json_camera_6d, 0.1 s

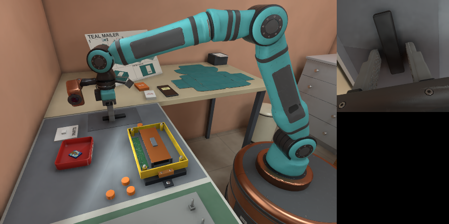R -227 14 738, -1 87 49, 34 46 -82, 38. Base. Camera 395, 2 -87 -49
{"arm": {"position": [-0.227, 0.014, 0.738], "rotation": [0.942, -0.157, 0.297, 0.336, 0.464, -0.820], "gripper": 0.038}, "base": [0.000, 0.000, 0.000]}

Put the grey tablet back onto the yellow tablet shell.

{"arm": {"position": [-0.227, 0.015, 0.738], "rotation": [0.942, -0.157, 0.297, 0.336, 0.464, -0.820], "gripper": 0.003}, "base": [0.000, 0.000, 0.000]}
